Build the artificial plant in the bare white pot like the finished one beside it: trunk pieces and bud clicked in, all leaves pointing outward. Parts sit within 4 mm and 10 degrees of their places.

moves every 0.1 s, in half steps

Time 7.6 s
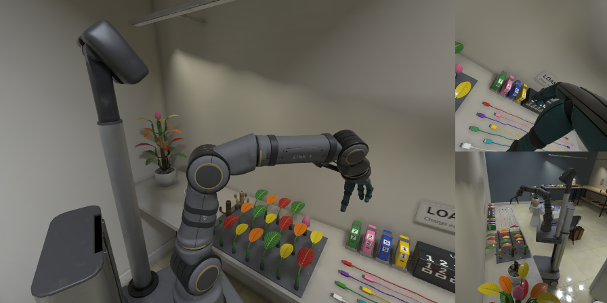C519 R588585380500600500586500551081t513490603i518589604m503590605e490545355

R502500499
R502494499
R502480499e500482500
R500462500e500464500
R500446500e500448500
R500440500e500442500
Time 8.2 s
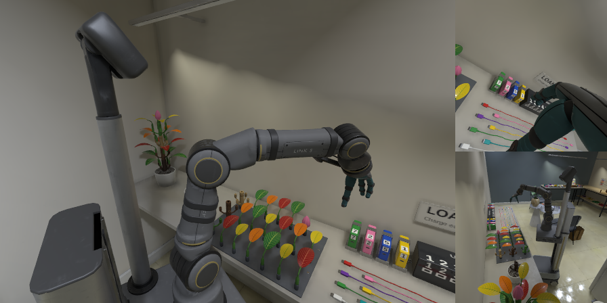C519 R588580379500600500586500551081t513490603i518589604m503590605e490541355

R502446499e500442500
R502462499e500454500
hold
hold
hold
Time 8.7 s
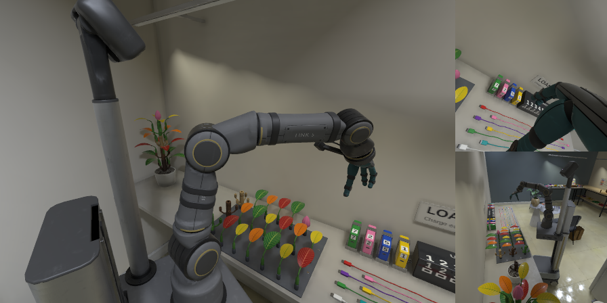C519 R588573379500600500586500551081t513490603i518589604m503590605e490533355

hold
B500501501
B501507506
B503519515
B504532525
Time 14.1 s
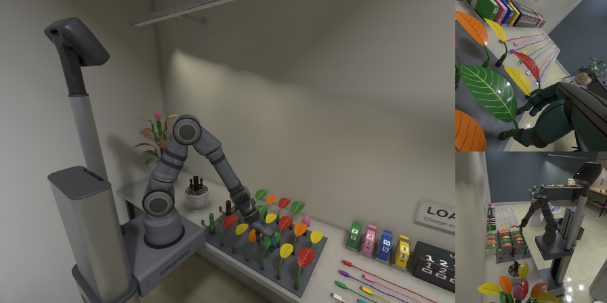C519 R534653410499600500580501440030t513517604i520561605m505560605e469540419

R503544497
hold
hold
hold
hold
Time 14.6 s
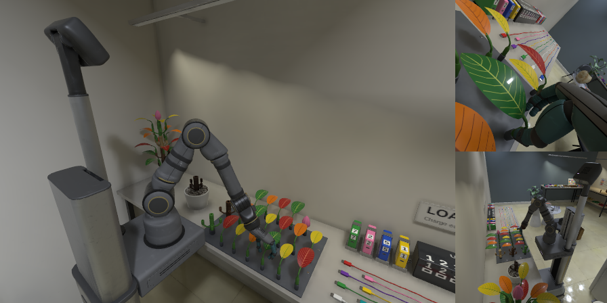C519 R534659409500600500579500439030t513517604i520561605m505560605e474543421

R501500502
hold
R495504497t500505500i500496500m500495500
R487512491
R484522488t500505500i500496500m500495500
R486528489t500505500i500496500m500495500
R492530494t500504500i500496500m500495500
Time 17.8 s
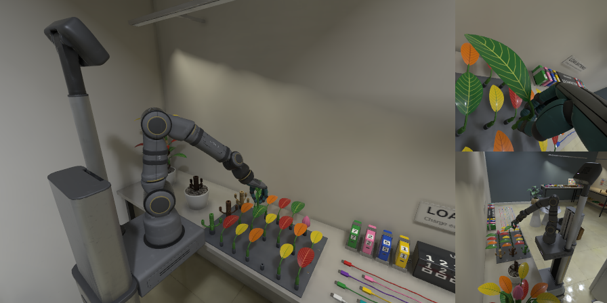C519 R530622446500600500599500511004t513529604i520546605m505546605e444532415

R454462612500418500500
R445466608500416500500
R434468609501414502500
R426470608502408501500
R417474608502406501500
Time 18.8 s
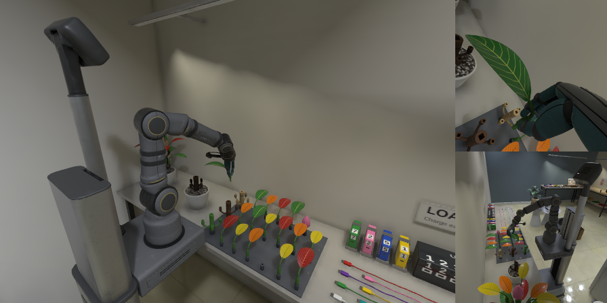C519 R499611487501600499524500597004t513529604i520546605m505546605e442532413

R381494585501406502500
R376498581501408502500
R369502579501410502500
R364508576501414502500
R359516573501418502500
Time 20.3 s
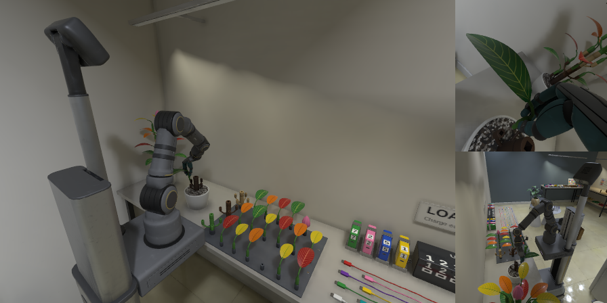C519 R445625516500600500421500561005t513529605i519547605m505547605e448538438

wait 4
R504498499
hold
hold
hold
R502498499
hold
hold
R507504488500496500500
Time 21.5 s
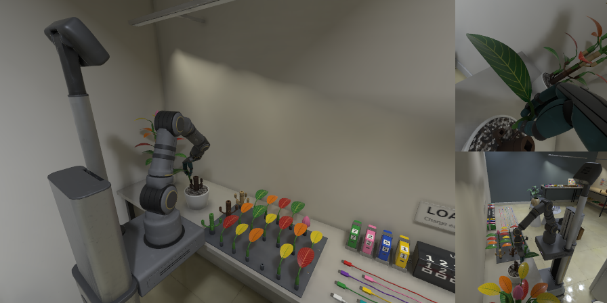C519 R445625516500600500421500561005t513529605i519547605m505547605e449538438

R511510480500492500500
R510516478
R507520488
R503524495
R501524498
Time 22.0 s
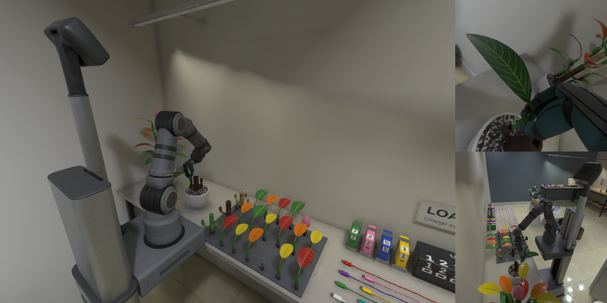C519 R446628513500600500419500559005t513529605i519547605m505547605e449538438

R502518499
hold
R502502499i500499500
hold
hold
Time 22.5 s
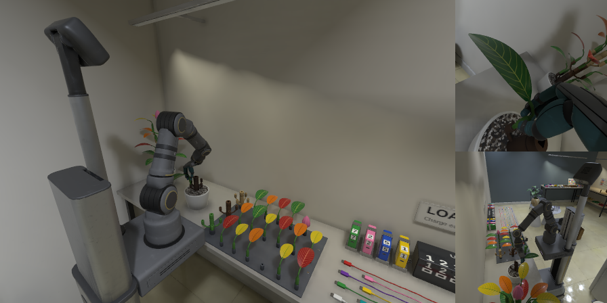C519 R446630513500600500419500559005t513530604i520547605m505547606e450539439

R502494499
R502490499
R502486499
R502484499
hold
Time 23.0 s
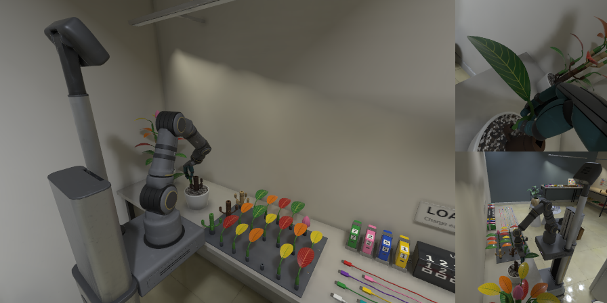C519 R446629513500600500419500559005t513530604i520547605m505547606e450538439

Ri500497499
hold
Rt500506498
Rm500496498
hold
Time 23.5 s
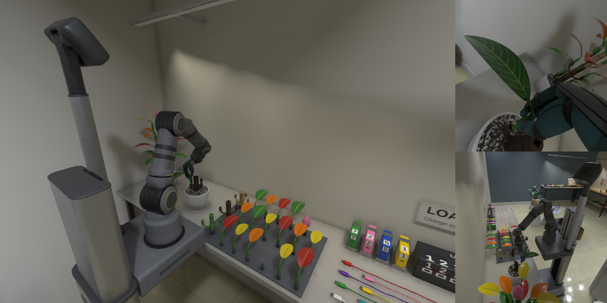C519 R446628513500600500419500559004t513530604i520547605m505547606e449538438

R500498500
R498498501
R498500501
R498502501
R500508500
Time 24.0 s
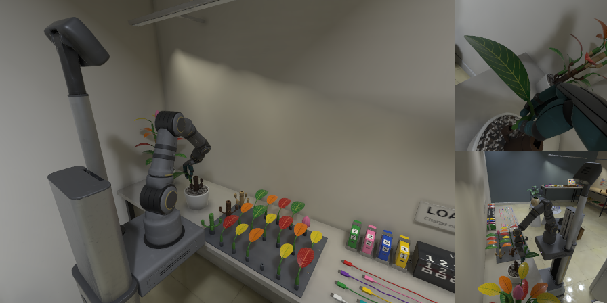C519 R446628514500600500419500559004t513530604i520547605m506547605e449538438

R501514498
R501516498
R502512499
hold
hold
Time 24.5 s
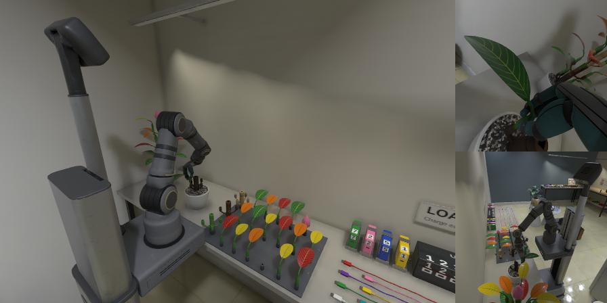C519 R446630513500600500419500559004t513530604i520547605m506547605e450539439

hold
R504506499
R504514501
R507520502
R507520502
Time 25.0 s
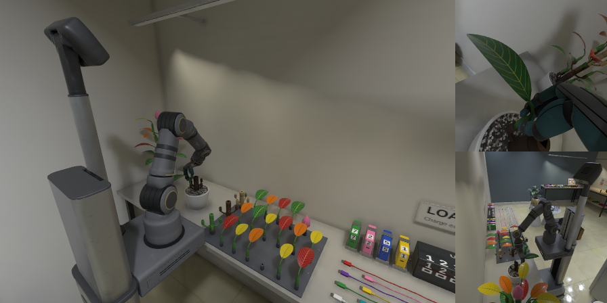C519 R446632514500600500419500558004t513530604i520547605m506546605e450539440

R505514503
hold
hold
R502500499
Rt501506498i499497499
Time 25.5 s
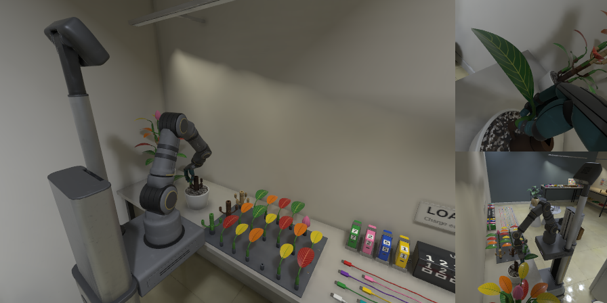C519 R446634514500600500419500559004t513530604i520546605m506546605e451540441

hold
R502500499t500503499i499499499m500498499
Rt499500500i501500500m500500501
Rt499499500i500501500m500501500
Rt500498500i500502500m500502500
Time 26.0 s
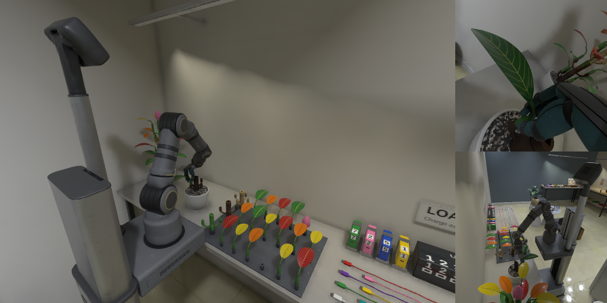C519 R446634514500600500419500559006t513529604i521547605m506547606e451540441

Rt500498500i500503500m500503499
Rt500497500i500503500m500503500
Rt500492500i500509500m500510500
Rt500491500i500511500m500511500
hold
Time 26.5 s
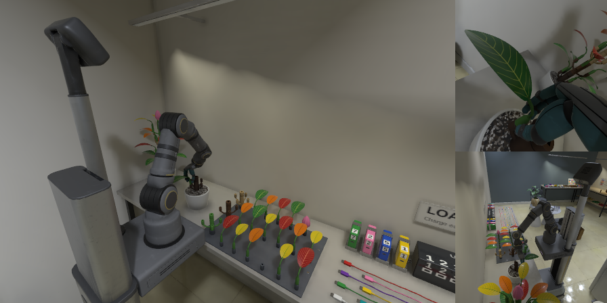C519 R446634514500600500419500559022t513521604i520556605m506556605e451540441

hold
hold
hold
R502486499
R502464499
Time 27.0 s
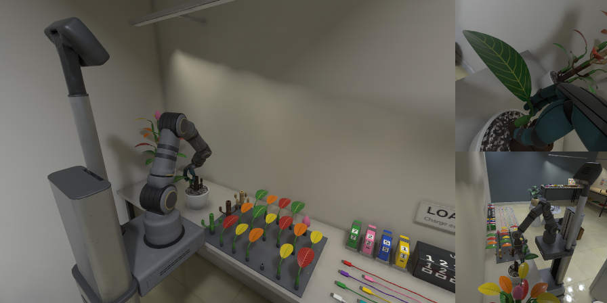C519 R446633514500600500419500559030t513518604i520561605m506560605e451540441

R513448496
R531442491
R562454477
R599470462
R627492443
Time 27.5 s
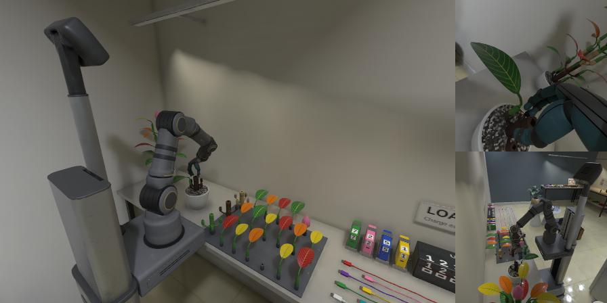C519 R456625510500600500419500559030t513518604i520561605m506561605e451538437

R643512428
R644528417502500499500
R642540408505500496500
R636546403510500493500
R628554397514502490500
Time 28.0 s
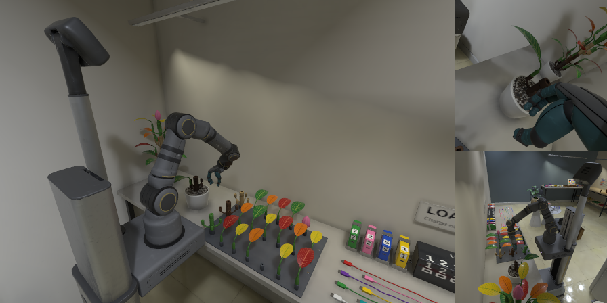C519 R484631494502600504419500559030t513518604i520561605m506561605e459540435

R623558395515502487500
R618562392517502487500e552520491
R616564392518502484500
R613566389518502484500
R609568390518502484500
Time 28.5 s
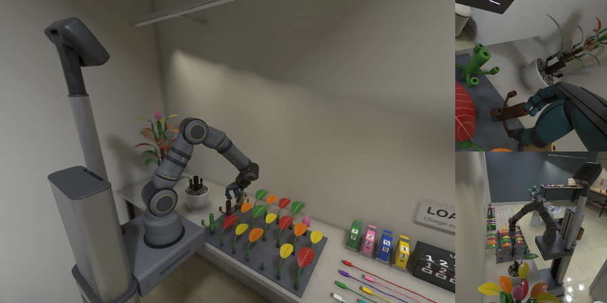C519 R508643474511598516420499560030t513518604i520561605m506561605e470544433

R602566394517502487500
R590564404514502490500
R578558418
R559552439505502494500
R539546461
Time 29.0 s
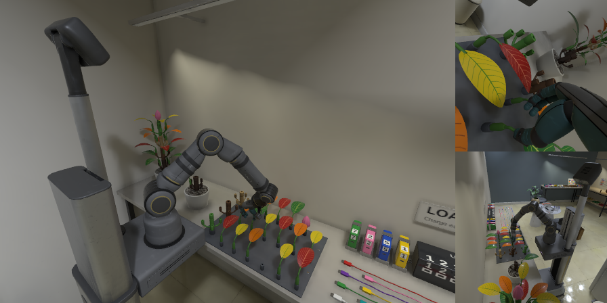C519 R525655458516596523420499561030t513518604i520561605m506560605e484553429

R519536480501500498500
R508524491
hold
hold
hold
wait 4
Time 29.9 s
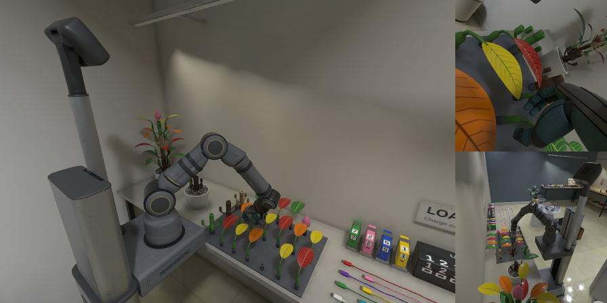C519 R526659456517596524420499561030t513518604i520561605m506561605e488556429

R499498502
hold
hold
R500500500
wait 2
R500508500500502500500t500505500i500496500m500495500
R500516500
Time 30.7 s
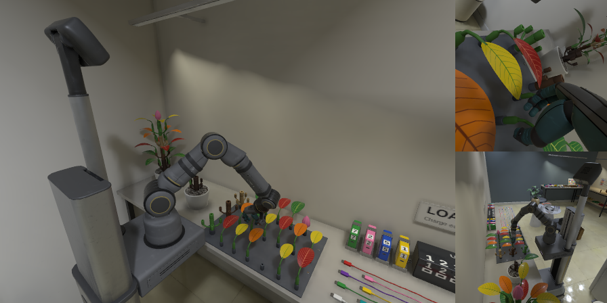C519 R526659456517596524421499561026t513520604i520559605m506558605e487556429

R499526498t499505500i500496500m500495500e513512488
R499530498500502500500t499504500i500496500m500495500e516514483
R499528498t500504500i500496500m500495500e516514483
R500522500t500504500i500496500m500495500e513510488
R501514502t500504500i500495500m500494500e508508493
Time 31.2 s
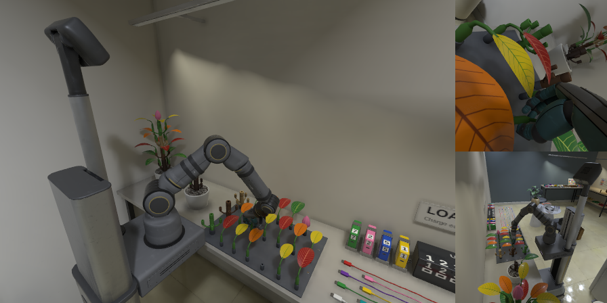C519 R526664456517596523421499562013t513526604i520553605m506551605e490559426

Rt500504500i500495500m500494500
Rt500504500i499495500m500494500
Rt500501500i499495500m499499499
Rt500499500i500495500
Rt500504499i500499500m499496499
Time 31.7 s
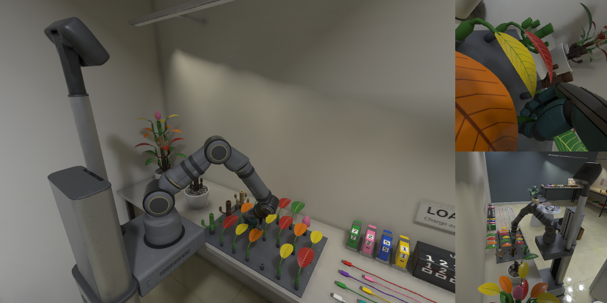C519 R526665456517596523421499562008t513527605i521547606m505547605e491559426

Rt501508498i499499499m500495499
Rt500507498
Ri499498499
hold
R500494500
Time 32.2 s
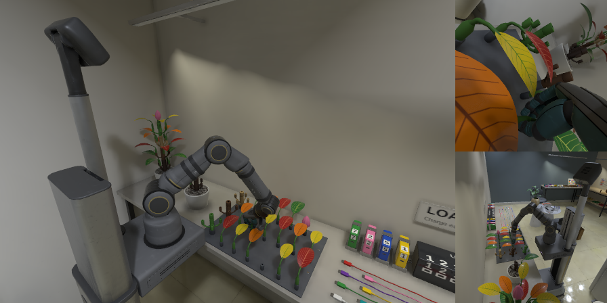C519 R526665456517596523421499562005t513529604i520548605m506546606e491559426

R500484500i500497499
R500470500
R500456500500502500500
R499434504500508500500
R497404511500516500500t500506498i499497499m500496498
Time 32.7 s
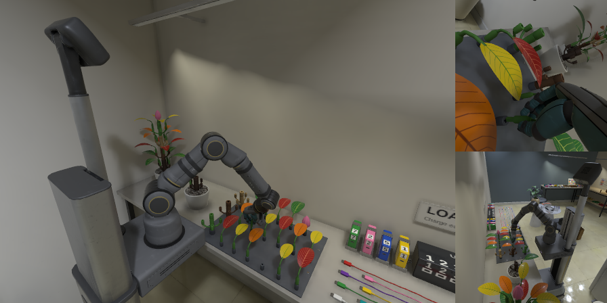C519 R526657456518596523423500563005t513529604i520548605m506546606e488556425

R494378529500528500500
R488362550500538500500
R482364572500548500500
R475372591500554500500
R469386607501560502500t500507498
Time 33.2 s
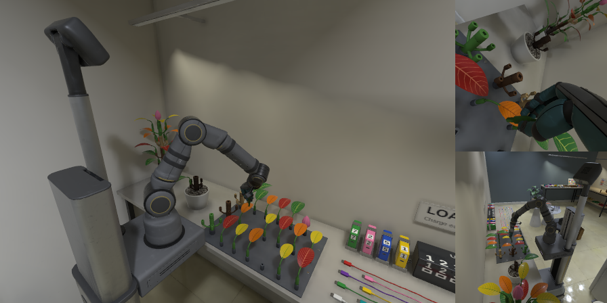C519 R523632468524596516444501583005t513529604i520548605m506546606e470541424

R461400616501564502500
R455414622502566501500
R447426622502568499500
R441438616500566500500
R437450604500560500500
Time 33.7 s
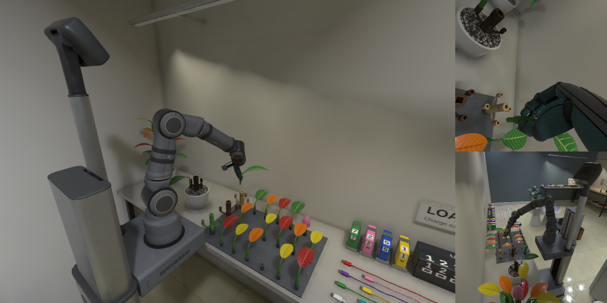C519 R513617490529596503485501599004t513530604i520548605m506546606e453534422

R439460589502554499500
R441470576504546499500
R444478563504540499500
R447484553502534501500
R447488545502532501500
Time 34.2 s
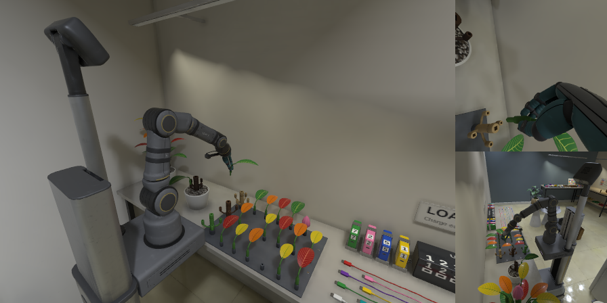C519 R502612503529596495514501599004t513530604i520548605m506546606e446533421

R447490541502530501500
R442494536502530499500t499506499i499496499
R436498536500532500500
R421504536500536500500
R405510537500542500500
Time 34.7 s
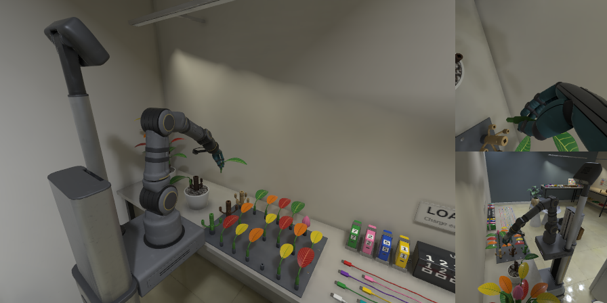C519 R488611510527596489534501594004t513529605i520547605m506546606e444533423

R390518537502544499500
R381530533502544499500
R385542526502540499500
R399552518502532499500
R424556510502522499500
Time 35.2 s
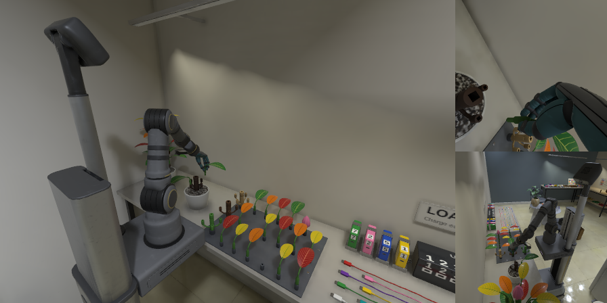C519 R466618515524596483558500582004t512529605i520547605m506546606e442535430

R454554505
R478544502500506500500
R492528500
hold
hold
